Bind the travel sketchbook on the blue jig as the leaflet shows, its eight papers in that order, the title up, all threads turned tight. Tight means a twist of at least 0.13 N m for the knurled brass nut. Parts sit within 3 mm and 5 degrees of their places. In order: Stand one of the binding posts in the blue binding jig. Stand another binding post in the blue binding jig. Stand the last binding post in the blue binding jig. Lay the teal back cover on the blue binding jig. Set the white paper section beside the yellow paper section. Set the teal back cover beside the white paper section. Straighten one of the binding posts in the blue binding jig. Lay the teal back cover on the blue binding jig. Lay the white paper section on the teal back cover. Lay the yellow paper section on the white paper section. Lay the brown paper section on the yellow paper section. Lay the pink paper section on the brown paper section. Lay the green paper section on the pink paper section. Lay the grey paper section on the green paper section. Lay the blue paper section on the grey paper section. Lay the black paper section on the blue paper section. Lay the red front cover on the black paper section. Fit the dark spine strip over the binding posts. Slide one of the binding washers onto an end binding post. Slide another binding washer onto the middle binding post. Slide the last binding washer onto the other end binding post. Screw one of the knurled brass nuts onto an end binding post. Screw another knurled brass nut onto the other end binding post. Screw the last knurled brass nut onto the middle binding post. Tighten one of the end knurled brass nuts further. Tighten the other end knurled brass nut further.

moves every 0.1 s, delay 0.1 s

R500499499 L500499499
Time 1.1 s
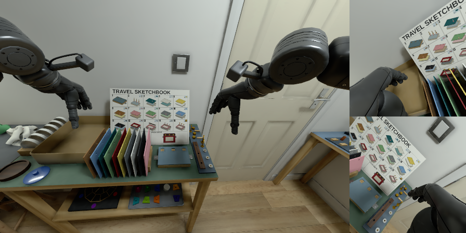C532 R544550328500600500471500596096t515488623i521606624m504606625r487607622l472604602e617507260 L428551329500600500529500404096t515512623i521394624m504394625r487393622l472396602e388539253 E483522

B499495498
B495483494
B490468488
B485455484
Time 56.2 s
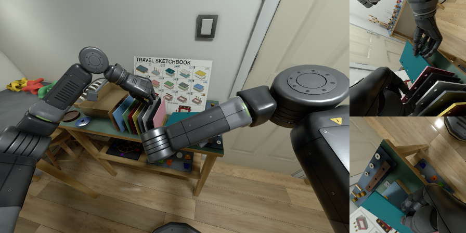C543 R509590329518515597520596481000t515539625i527551624m504552625r487551623l472551609e562531295 L473571348509591541402500521001t515465624i516442625m506456575r491460566l478461559e399564289 E504533

Rt499531484m501495497r502492496
hold
hold
Rt500532485i492485493m500495498
hold
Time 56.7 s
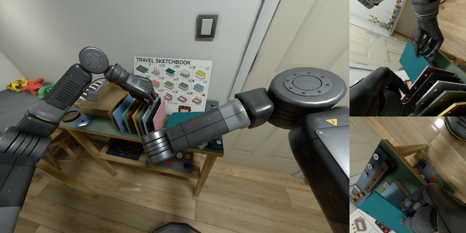C543 R509591329518515597520596482000t515539625i527551624m505552625r487551623l472551609e562532295 L473571348509591541402500521001t515465624i516442625m506456575r491460566l478461559e399564289 E504533

R500499499
R500499498
Rt501532485i493484492r502491495
hold
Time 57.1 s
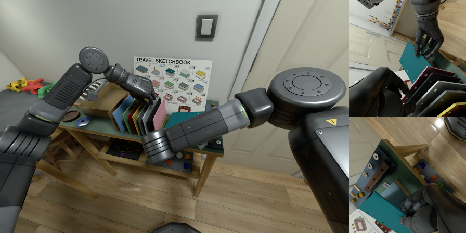C543 R509591329518515597520596481000t515539625i527551625m505552625r487551623l472551609e562532295 L473571348509591541402500521001t515465624i516442625m506456575r491460566l478461559e399564289 E504533

hold
Rt503531485i500485493r500497498
hold
hold
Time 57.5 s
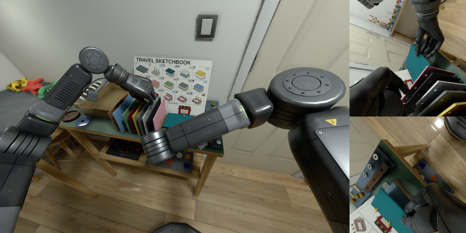C543 R509591329518515597520596481000t513540625i518554625m504552625r489547620l472551609e562532295 L473571348509591541402500521001t515465624i516442625m506456575r491460566l478461559e399564289 E504533

hold
hold
R501494500502501500500
R501489500503501500500
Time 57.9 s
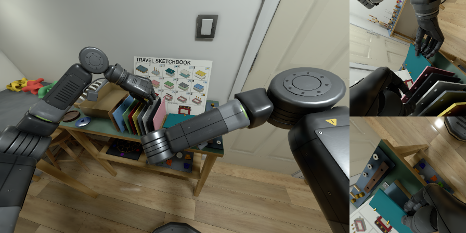C543 R509591329518515597520596481000t513541624i520554625m504552626r488549621l472551609e562532295 L473571348509591541402500521001t515465624i516442625m506456575r491460566l478461559e399564289 E504533

R501486499504502501500
R501487496
R499491487502501501500t505530485i499483492m500494497r501497499
R497496477
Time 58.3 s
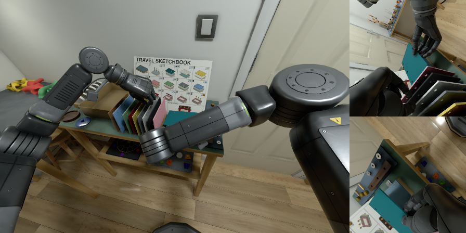C543 R509587329520512597519597484000t513541624i520554625m504552626r488549621l472551609e562530295 L473571348509591541402500521001t515465624i516442625m506456575r491460566l478461559e399564289 E504533

R494500469
R494500467i503484494r500498499
R495500470e487509502
R496500474i502483493r500499499e491516504
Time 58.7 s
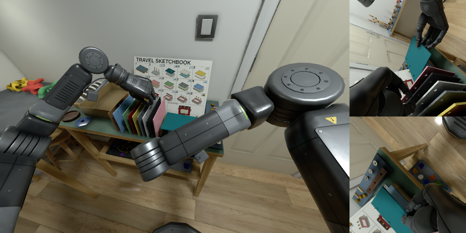C543 R507587319520511597518597485000t514542624i518555625m504552625r488548620l472551609e558530295 L473571348509591541402500521001t515465624i516442625m506456575r491460566l478461559e399564289 E504533

R498500484i498481491e494515503
hold
hold
Rt503529486i500483492
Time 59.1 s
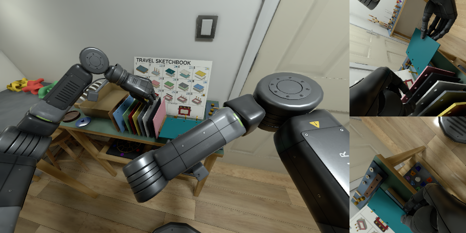C543 R506587313520511597518597485000t515542624i520555626m504552626r488549621l472551609e555535296 L473572349509591541402500521001t515465624i516442625m506456575r491460566l478461559e399564289 E504533

hold
R502499506e502494499
R504499518498501501500e507486497
R507499528497502501500m501493496r500499500e513486497
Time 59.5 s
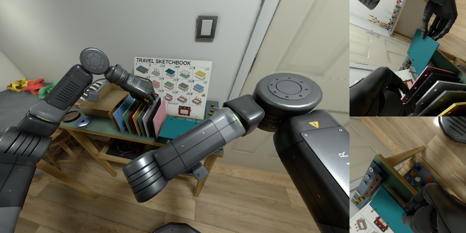C543 R506587313520511597519597485000t515542624i518556625m504553626r488549620l472551609e555534296 L473572349509591541402500521001t515465624i516442625m506456575r491460566l478461559e399564289 E504533

R508499532496502501500
R508501530497501501500
R506502525
R504501518
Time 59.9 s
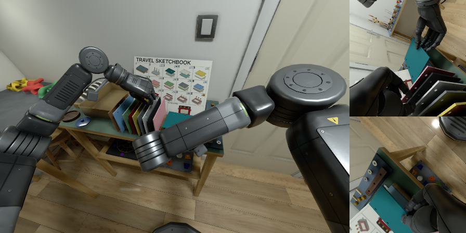C543 R508588324522516596517597480000t515542624i518556625m505553625r488549621l472551609e560531295 L473571348509591541402500521001t515465624i516442625m506456575r491460566l478461559e399564289 E504533

R502500508
R501501502
R501504498
R501506498
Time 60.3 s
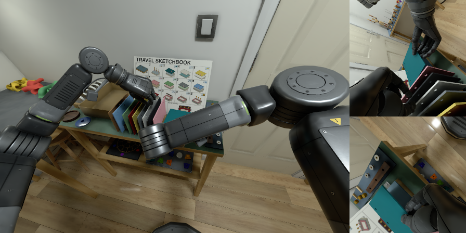C543 R509588329522516596517597480000t515542624i518556625m505553625r488549621l472551609e562532295 L473571348509591541402500521001t515465624i516442625m506456575r491460566l478461559e399564289 E504533

R501507498
R501505499
Rt502528487i502481492
hold
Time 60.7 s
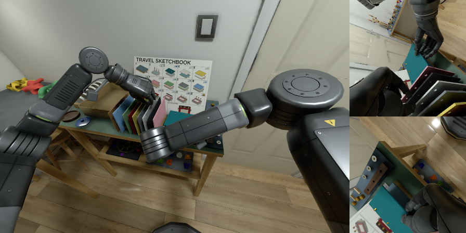C543 R509591329522516596517597480000t515542624i518556625m505553625r488549621l472551609e562533295 L473571348509591541402500521001t515465624i516442625m506456575r491460566l478461559e399564289 E504533

hold
R501506499498500499500 L501508500
R501512500497499497500 L501517501
R501517500496499496500 L501523501
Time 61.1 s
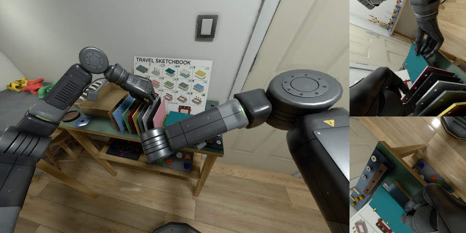C543 R509592329522516596517596480000t515542624i519556626m505553625r488549621l472551609e562534296 L473572348509591541402500521001t515465624i516442625m506456575r491460566l478461559e399564289 E504533

R501515500496499496500 L500520500
R501509499 L500512499
R501503499
hold
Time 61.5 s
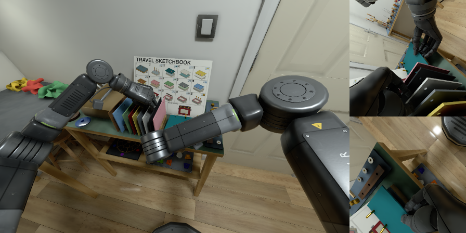C543 R509598329522520595522594475000t515543624i519556626m505553625r488549621l472551609e560537296 L473580349509591541402500521000t515465624i516443625m506456575r491460566l478461559e398568287 E504533

Rt501521490i501484493m500495497r500499500 Lt500499500i500501500
Rt500507497i501495498m500498499r500499500 Lt500497501i500504501
Rt500499500i500501500m500501500r500501500l500501500
Rt500499500i499501500r500502500l500502500 Lt500496500i501506499
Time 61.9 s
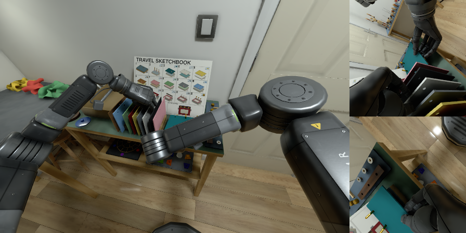C543 R509598329522520595522594475000t515542624i519556626m505553625r488549621l472551609e560537296 L473580349509591541402500521000t515464624i516444626m506456575r491460566l478461559e398568287 E504533

Rt500499500i499502500m500502500r500503500l500503500 Lt500494500
Rt500498500i499502500m500503500r500503500l500503500 Lt500495498i501506498m500500499
Rt500494500i500505500m500506500r500507500l500506500 Lt501490496i502511496m500500497r500499498l501500499
Rt500493500i501505499r500508500l500509500 Lt501486494i502517494r500500497l501500497
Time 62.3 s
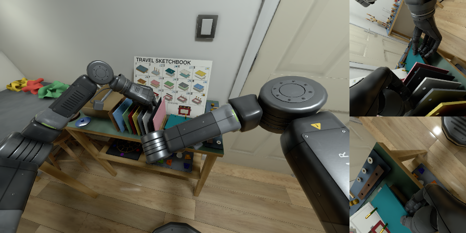C543 R509598329522520595522594475003t515540625i518559626m505555625r488552621l472553609e560537296 L473580349509591541402500521000t515461625i517446626m506456574r491460566l478461559e398568287 E504533

Rr500507500 Lm500500497
Ri502502499m499501500l500505500 Lt501485495i503516494m500500497r500500497
R500498497i501500500 L501496499i503515494m500500497r500500497l500500498
R499497490i502499500r500501501 L501484499m500500497l500500498
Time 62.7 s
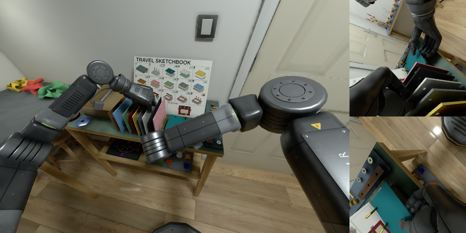C543 R509598329522520595522594475014t515533625i519564625m505560625r488560621l472562609e560537296 L473580349509591541402500521000t515462624i517449626m506456571r491460563l479461557e398568287 E504533

R497494481 L502469499i502514494m500500497r499500497l500499498e503483506
R495487474i501498500 L501453498i501515494m500500497l501499498
R493480472501498501500 L502445498m500500497r500499497l500499498
R492478476505494503500 L501442498
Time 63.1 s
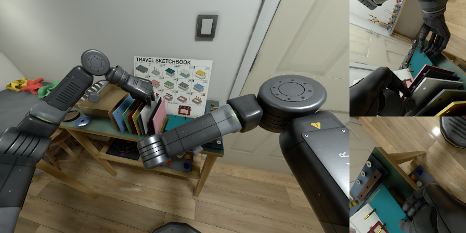C543 R508596324522520595522594475014t515533625i521564625m504560625r488561622l472563609e559536296 L473571349509591541402500520000t516461624i518448626m507456567r490460559l479460554e399563289 E504533

R492481481509489506500i500498500 L502440499t502486495m500500497r500499498l500499498
R492487489511486508500 L501441498
R492490494512485509500 L500443497500500498500
R493493496512485508500i500499500 L495457493497502493500m500499499r500499499
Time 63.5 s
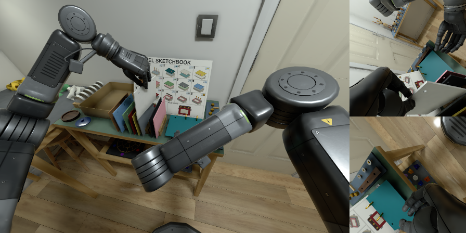C543 R504589317509512599518597486013t515533625i521561625m504560625r488561622l472563609e559532295 L473549349509591541402500521000t515461624i518448626m507456563r490459557l478459552e405551293 E504533

R493493496512485508500 L490474490495505487500
R492494496512485508500 L486490488493507484500e487511493
R491493497512484509500 L485498487492507483500t503485494r499498499
R492494497512484509500 L486502486491507483500
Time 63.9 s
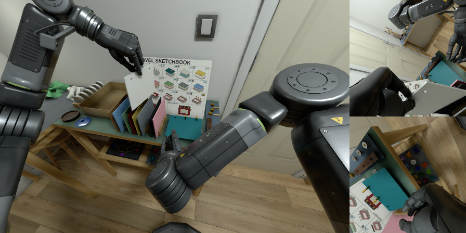C543 R500586316489497599508600504013t515533625i521560625m504560625r488561622l472563609e562530295 L470537346523591535404515525000t515461624i518448626m507455562r490458556l479459551e404548293 E504533

R493493497512485509500 L488503486492507482500
R493494497512485508500 L488503487492507482500
R492494497512484508500e519517501 L487504487492507482500
R492494497512484509500e527530502 L487504487492507483500
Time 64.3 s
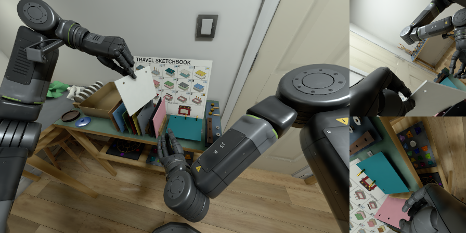C543 R496583315471479593494598520013t515533625i521560625m504560625r488561622l472563609e567531294 L466538340547585523413539531000t516461624i518448626m507455562r490457556l478458551e399557290 E504533

R493494497512484509500e534538501 L488504487492507483500
R493493498513485509500e530535498 L488504487492507483500
R492492498513485508500e524525496 L487504487491507482500
R491493498513485509500e518515496 L487504486491507482500
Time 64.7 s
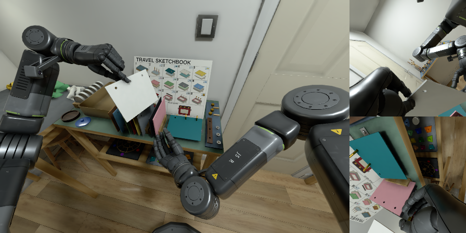C543 R492581314456462581478592532013t515533625i521560625m504560625r488561622l472563609e578543295 L461540335566574509428561533000t516461624i518448626m507455562r490457556l478458551e396566286 E504533

R491494498513484508500 L488505487492507483500
R491493499513484509500 L490504489493506485500t504486495
R491492499512484508500 L493503491495505488500
R489490501512485509500 L496501494497503493500
